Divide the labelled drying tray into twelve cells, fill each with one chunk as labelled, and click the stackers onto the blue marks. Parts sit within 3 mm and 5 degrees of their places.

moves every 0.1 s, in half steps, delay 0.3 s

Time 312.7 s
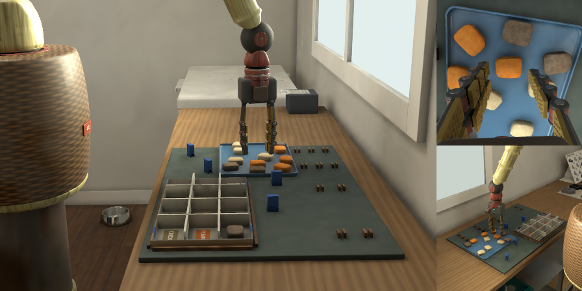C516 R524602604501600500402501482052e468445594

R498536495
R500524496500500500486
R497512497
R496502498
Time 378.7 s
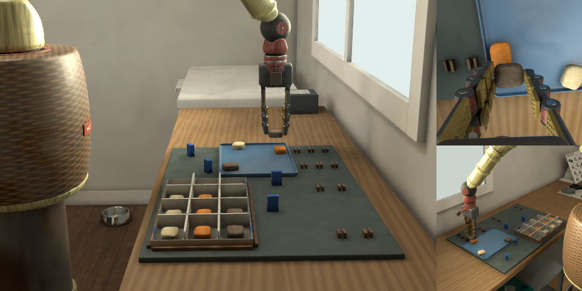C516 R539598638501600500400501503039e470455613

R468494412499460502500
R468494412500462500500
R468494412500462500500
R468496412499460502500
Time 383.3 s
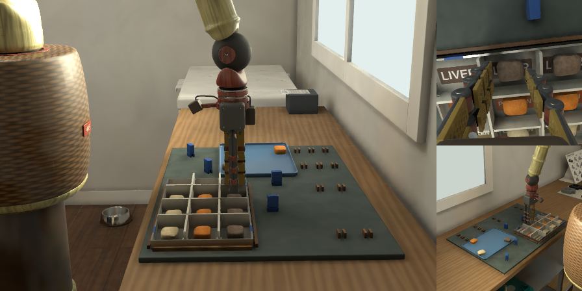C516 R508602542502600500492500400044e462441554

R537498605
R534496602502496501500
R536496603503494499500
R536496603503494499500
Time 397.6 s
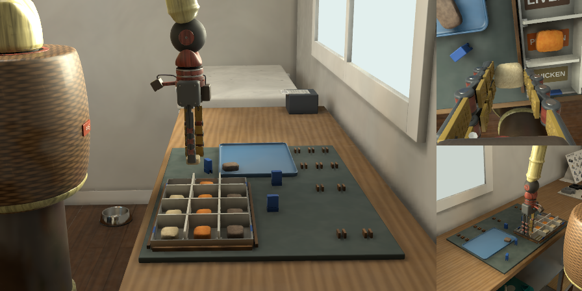C516 R483598576502600501492501400039e454430578

R489508476
R497502492
hold
hold
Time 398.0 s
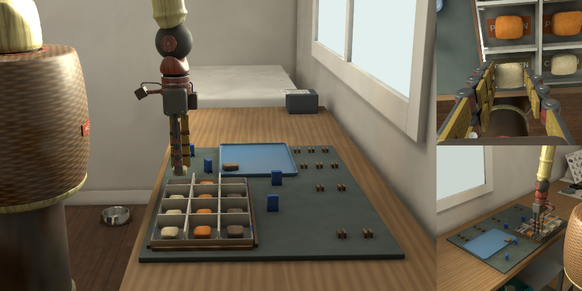C516 R476600562501600500496501400039e452430566

R496520498
R496542498
R496544498
R501528498501500498505
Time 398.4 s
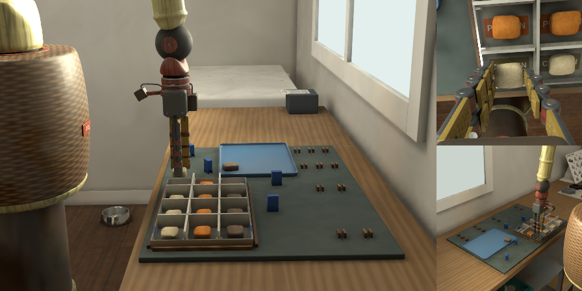C516 R476601562501600500496500400039e452430565

R498514499
R496504500
hold
hold
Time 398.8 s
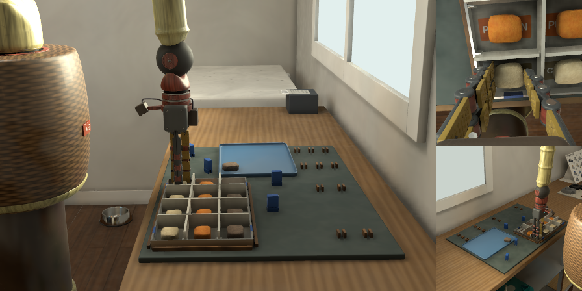C516 R476610561501600500496500400039e456438565

hold
hold
hold
hold
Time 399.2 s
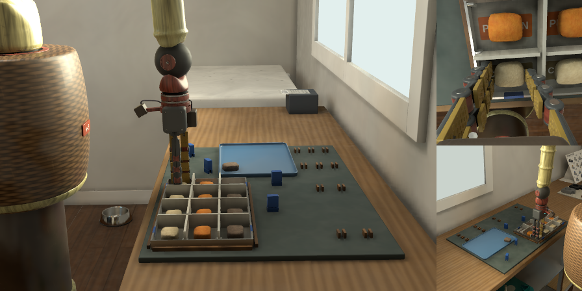C516 R476610562502600500496500400044e456439565

R498470499500502500503
R501446503500506500500
R511446514500518500500
R519464526500532500500
R530480537500538500500
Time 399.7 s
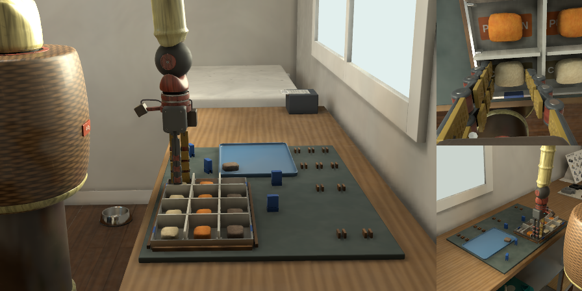C516 R476608562501600500496500400044e456437565

R533490540500540500500
R533496540502540501500
R531496540502540501500
R529498539500540500500
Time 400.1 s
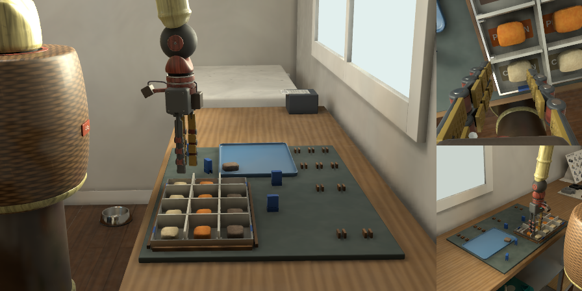C516 R480600567502600500476500403047e453430570

R531496540500540500500
R531496540501540498500
R529498539501540498500
R529498539503538499500
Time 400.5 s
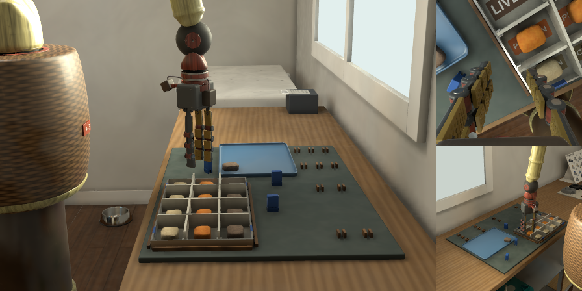C516 R487600576501600499449500414047e456432576

R532496538502538501500
R532496538500540500500
R529498539501540498500
R531498540501540498500
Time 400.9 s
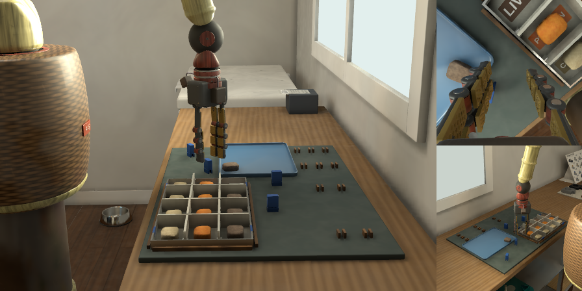C516 R494600584501600500426500433047e458433583

R530500537503538499500
R527506533503532499500
R521512527501524498500
R509510515500514500500
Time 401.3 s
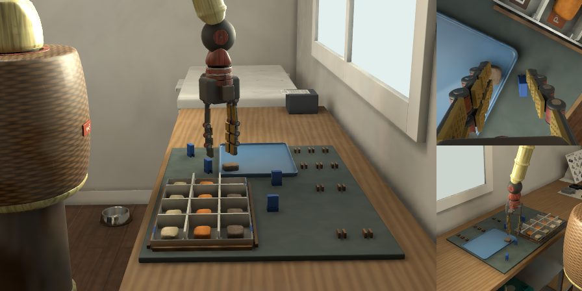C516 R501600593501600499410500457047e460435588

hold
hold
hold
hold
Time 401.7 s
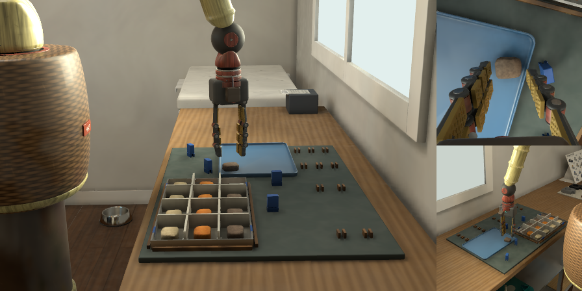C516 R506602599501600500403501475047e462439592

R499514497501498498500
R502532496501496498500
R500536496
R499524497500498500490
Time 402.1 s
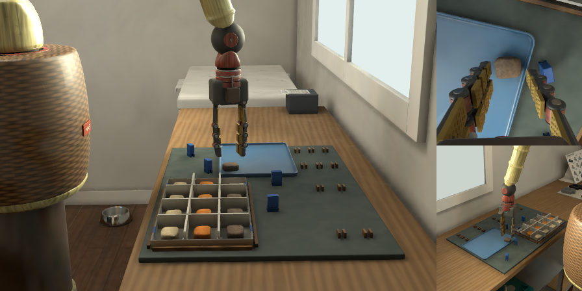C516 R506602599501600500403501475047e462439592

R496512498500500500500
R496504498
hold
hold
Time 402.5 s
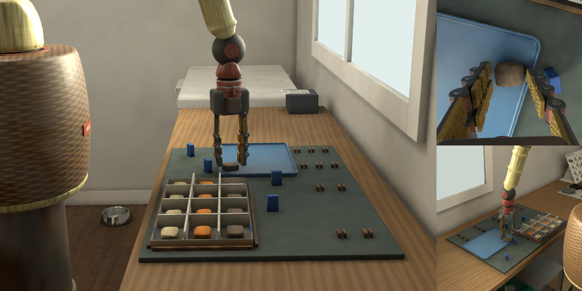C516 R507609599501600500404501473047e465444592

hold
hold
hold
hold
